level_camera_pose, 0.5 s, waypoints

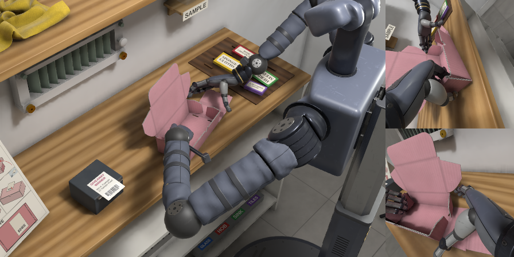R 112 1352 1482, -37 61 -70, -89 0 46, 96, tips 15 -33 110, 21 126 110, 4 126 112, -12 127 108, -29 120 89. L 11 1377 1284, -28 94 20, -43 6 -90, 20, tips 15 -27 124, 21 -63 125, 4 -63 126, -13 -61 122, -28 -63 109. Base. Camera 2268, 3 70 71, 100 -5 0
R528838621463561430411500546096t500500500i500500500m500500500r500500500l500500500 L503844571472594520457506410020t500500500i500500500m500500500r500500500l500500500 B500500500

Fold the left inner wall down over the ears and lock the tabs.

Ri500500501l500502498 L506847570499600500458500409018t500498500i500501500r500501499
